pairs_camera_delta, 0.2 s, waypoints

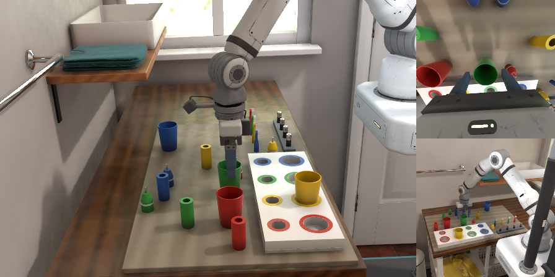R 52 60 1071, 4 92 39, -1 -40 92, 72. Base. Camera 570, -4 -92 -40

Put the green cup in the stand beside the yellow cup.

position x=+0 y=+11 z=+5 rotation rx=+0.1 ry=-0.3 rz=-0.3 grip=-20 | base forward=+0 left=+0 turn_left=+0.1
